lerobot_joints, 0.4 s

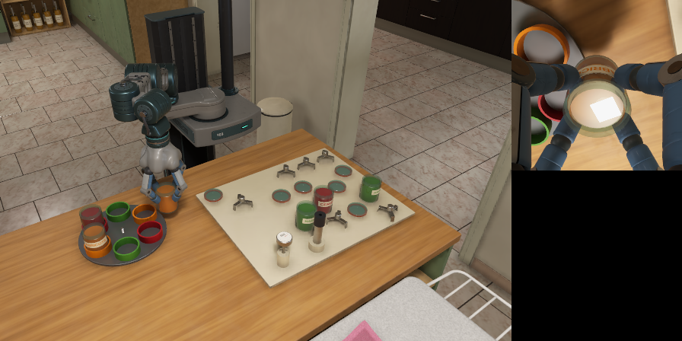R joints 101 -69 59 31 -67 90 14, 478 -361 111, 0 0 -100, 93 36 1, 51, tips 0 -35 156, 35 0 156, 0 35 157, -35 0 157. Torso joints 580. Base. Camera 1382 -676 847, -67 46 -58, 56 83 0
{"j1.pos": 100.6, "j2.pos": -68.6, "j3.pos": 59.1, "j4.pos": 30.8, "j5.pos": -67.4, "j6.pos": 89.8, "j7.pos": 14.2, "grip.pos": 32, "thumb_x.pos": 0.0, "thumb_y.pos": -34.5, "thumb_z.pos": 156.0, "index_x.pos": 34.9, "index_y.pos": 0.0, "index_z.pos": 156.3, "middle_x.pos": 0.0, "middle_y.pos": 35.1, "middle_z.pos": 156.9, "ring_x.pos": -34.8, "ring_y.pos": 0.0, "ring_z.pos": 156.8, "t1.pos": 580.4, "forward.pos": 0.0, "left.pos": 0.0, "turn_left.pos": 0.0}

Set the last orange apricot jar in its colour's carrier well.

{"j1.pos": 105.8, "j2.pos": -66.0, "j3.pos": 60.2, "j4.pos": 29.6, "j5.pos": -70.8, "j6.pos": 89.9, "j7.pos": 11.0, "grip.pos": 22, "thumb_x.pos": 0.0, "thumb_y.pos": -12.9, "thumb_z.pos": 146.4, "index_x.pos": 2.9, "index_y.pos": 0.0, "index_z.pos": 141.2, "middle_x.pos": 0.0, "middle_y.pos": 1.2, "middle_z.pos": 139.8, "ring_x.pos": -1.0, "ring_y.pos": 0.0, "ring_z.pos": 139.8, "t1.pos": 580.5, "forward.pos": 0.1, "left.pos": 0.0, "turn_left.pos": 0.0}
